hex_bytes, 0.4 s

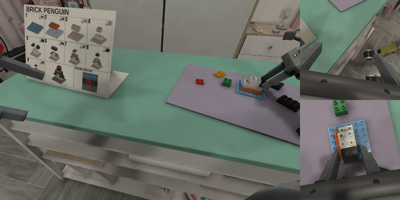R 431 294 434, -42 88 21, 45 0 89, 43. L -241 173 219, 75 62 24, 25 7 -97, 110. Base. Camera 355, 0 67 75, 100 0 0

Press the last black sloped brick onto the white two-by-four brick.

8598586947AA80F8B69C3800800800800800800000800800800
